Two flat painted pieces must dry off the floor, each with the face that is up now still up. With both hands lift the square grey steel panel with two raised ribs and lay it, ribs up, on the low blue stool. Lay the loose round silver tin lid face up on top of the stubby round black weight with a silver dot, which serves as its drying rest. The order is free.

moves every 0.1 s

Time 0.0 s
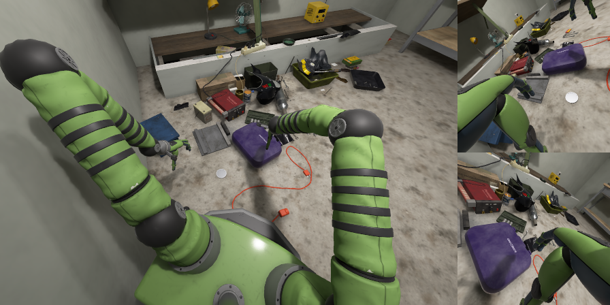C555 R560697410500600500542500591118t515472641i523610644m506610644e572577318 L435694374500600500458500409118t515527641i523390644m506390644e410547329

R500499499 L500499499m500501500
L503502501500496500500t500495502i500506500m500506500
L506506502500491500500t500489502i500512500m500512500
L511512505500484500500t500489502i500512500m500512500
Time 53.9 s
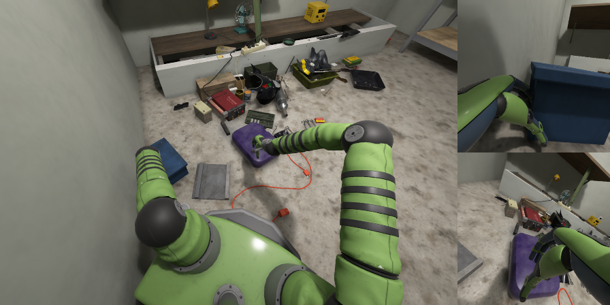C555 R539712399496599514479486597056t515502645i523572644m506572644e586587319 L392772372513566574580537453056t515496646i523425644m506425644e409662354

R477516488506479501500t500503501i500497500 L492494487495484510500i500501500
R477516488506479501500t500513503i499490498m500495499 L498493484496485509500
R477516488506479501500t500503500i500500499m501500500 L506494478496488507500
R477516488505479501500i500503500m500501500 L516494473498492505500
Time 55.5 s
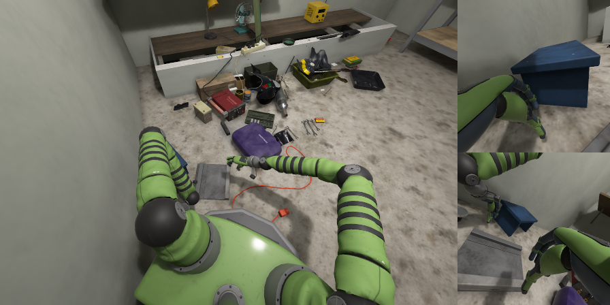C555 R507735385476594523412469535045t515511646i523571643m506571644e606636316 L421768363487593534594522473036t515483647i523433643m506430643e418643366

R478516489505480500500 L532495516482491495500
R478517489505480500500 L532497521484490495500t500506499
R478520489505480500500 L533498527487490495500
R481530490504483500500 L533500533489490496500
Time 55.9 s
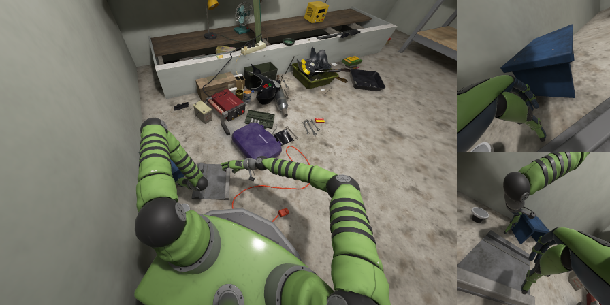C555 R500741381471593523406468512045t515511646i523571643m506571644e603650313 L431767369490598516597513480044t515488646i523430644m506429644e422634370

R485541492503487500500 L532501537491490496500
R492552495502492500500 L532502539491490496500e514497505
R496556498e471547486 L531502538492490496500e513501504
R499553499e471537490 L528501535493491496500e512504503
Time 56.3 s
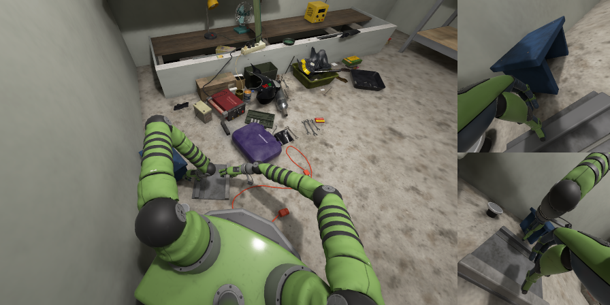C555 R497757380469593522405468503045t515511646i523571643m506571644e595665309 L442768381493600505599507491044t515488646i523430644m506429644e427632372

R500546499e472520498 L524501530494492497500e511505502
R500531500e479508502 L516500520
Re488501503 L509499511498497499500
hold
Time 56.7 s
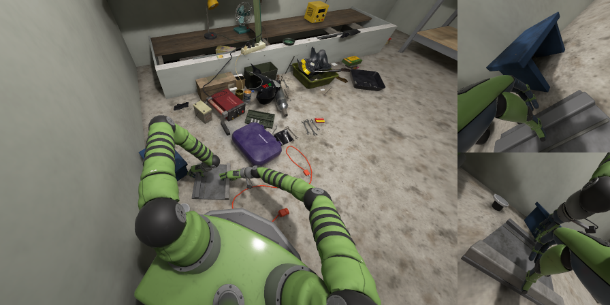C555 R497767379469593522405468503045t515511646i523571643m506571644e587671309 L447769387495600500600505496044t515488646i523430644m506429644e430633372

L501499501
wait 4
R500498499
hold
hold
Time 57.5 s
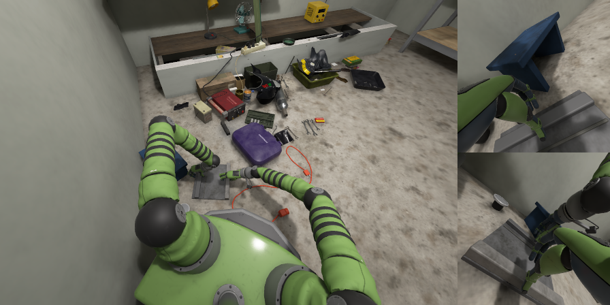C555 R497767379469593522405468503045t515511646i523571643m506571644e587670309 L447769387495600500600505497044t515488646i523430644m506429644e430633372

hold
R500505499e494500502 L500505500
R499510499e489499504 L500511500
R499516499e484498506 L499516500
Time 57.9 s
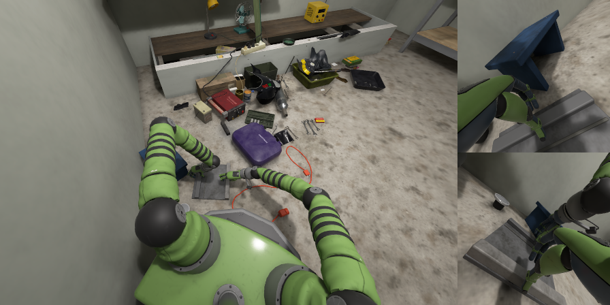C555 R497770379469593522405468503045t515511646i523571643m506571644e586670309 L447771387495600500600505497044t515488646i523430644m506429644e430635372

R499516500e482497507 L499516500
R500514500e483496507 L499513500
R500510500e486496505 L500510500
R501506501e490498503 L500506500
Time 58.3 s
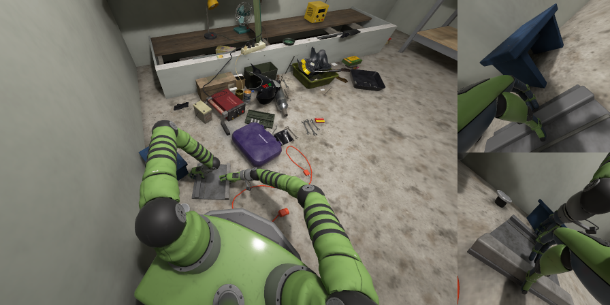C555 R497774379469593522405468503045t515511646i523571643m506571644e581669312 L447776387495600500600505497044t515488646i523430644m506429644e431639372

R501503501500501500500e495499501
R500501500e497500500
Rt499499500
hold
hold
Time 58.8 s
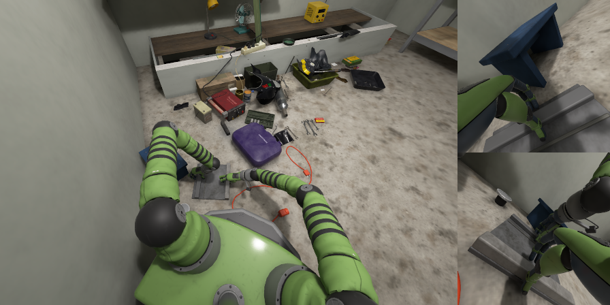C555 R497775379469593522405468504046t514510646i523571643m506571644e580669312 L447776387495600500600505497044t515489646i523430644m506429644e431640371

Ri500496500m500495500 Li500505500m500506500
hold
Rt501500500i500496500m500495500 Li500505500m500506500
Ri500496500m500495500 Li500505500m500506500
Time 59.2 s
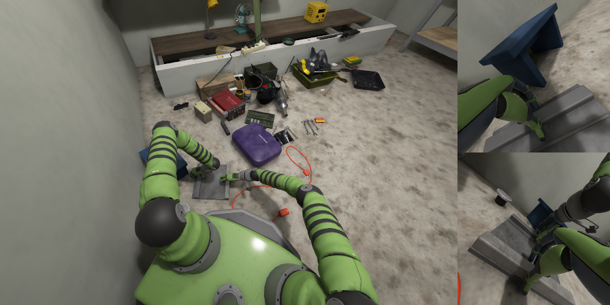C555 R497775379469593522405468504042t514509646i523567643m506566644e580669312 L447776387495600500600505497039t515489646i523435644m506435644e431640371

Ri500496500m500495500 Li500505500m500506500
Ri500496500m500495500 Li500505500m500506500
Ri500496500m500495500 Li500505500m500501499
Ri500496500m500499500 Lt500492501i500504498m500503498
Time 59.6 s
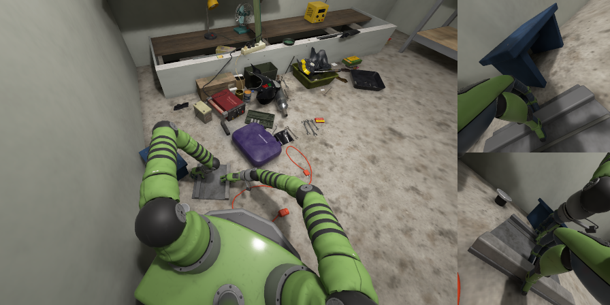C555 R497775379469593522405468504037t515509646i523562643m506561644e580669312 L447776387495600500600505497035t515489646i523440644m506439644e431640371

Ri500496500m500501500 Lt501475501i498512495m500508496
Ri500496500 Lt502460499i497520491m499513495
Rt500506501i500497499m500497499 Lt502458498i497523490m499514494
Rt501522502i498489496m500492497 Lt503458497i497525489m499516493
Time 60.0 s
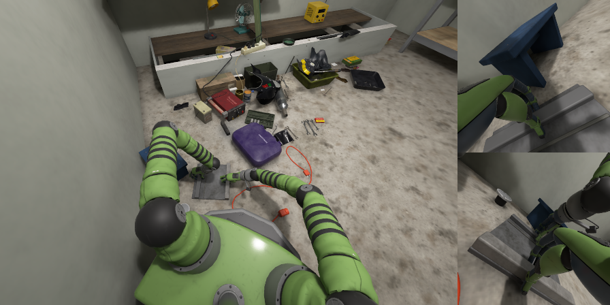C555 R497775379469593522405468504034t515511647i523559644m506561644e580669312 L447776387495600500600505497029t514484647i523440644m506439644e431640371

Rt502538500i497481491m500488495
Rt502540498i497477489m499486494
Rt503538496i497475488m499484493
Rt503536497i496474488m499483493
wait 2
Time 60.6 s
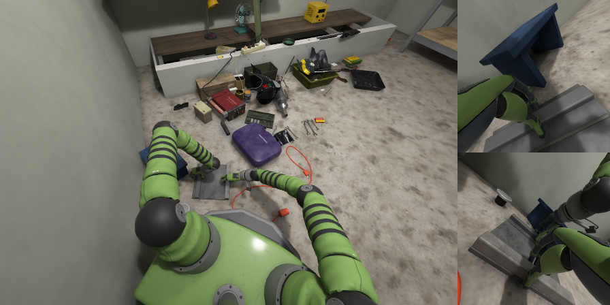C555 R497775379469593522405468504026t514519648i523559644m506560644e580669312 L447776387495600500600505497029t514484647i524440644m506439644e431640371

R496499501 L503500499
R494499501 L506500499
R492498502e491497504 L508500498
R490498502e490497504 L509499498
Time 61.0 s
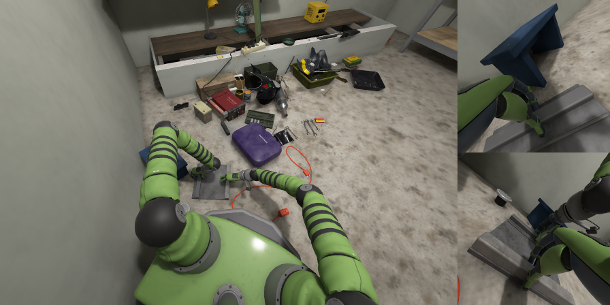C555 R496775379469593522405468504026t514516648i522556643m506558644e579668312 L447776387494600500600506497029t515482647i524439644m506438645e432640372

R490496502t504539497i497477490m500487494e491496504 L510497498
R491493501t503541496i497479490e495496504 L509494498500501499500t503462497i495528487m499519492
R491489501 L509490498
R492484500 L509485498t502462496i496528488m500519492
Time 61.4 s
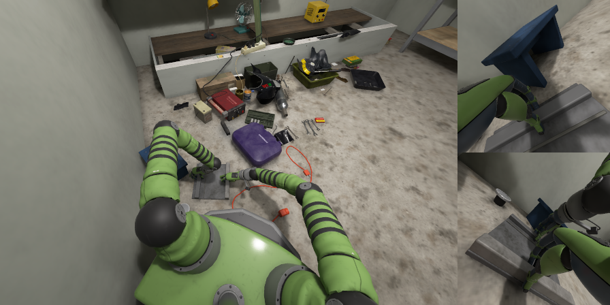C555 R495773380470593522405468504027t513514647i522555643m506557644e579667313 L447775386494600500600506497027t515478648i523436645m506436646e432639372

R493479500 L509480499
R493478499 L509477499
R493482499 L508481500
hold
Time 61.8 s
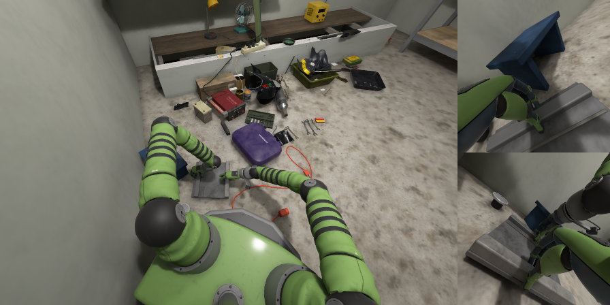C555 R495769380470593522405468504027t513514647i522555643m506557644e582663315 L448770386494600500600506497027t516476648i526435646m508435647e431635372

hold
hold
hold
R495487500 L510487499
